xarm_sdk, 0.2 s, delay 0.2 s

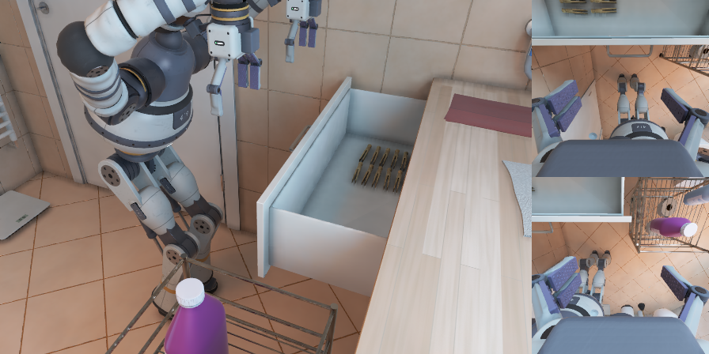R 394 -263 395, 0 0 -100, 0 -100 0, 120. L 393 102 368, 0 0 -100, 0 -100 0, 120. Camera 742 -917 739, -32 75 -58, 92 40 0
right.set_servo_cartesian([394.0, -263.0, 395.0, 180.0, -0.1, 0.0])
right.set_gripper_position(850)
left.set_servo_cartesian([393.1, 102.0, 368.3, 180.0, 0.0, 0.0])
left.set_gripper_position(850)

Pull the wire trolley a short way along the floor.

right.set_servo_cartesian([394.7, -276.8, 376.0, 181.4, 0.4, 4.0])
right.set_gripper_position(566)
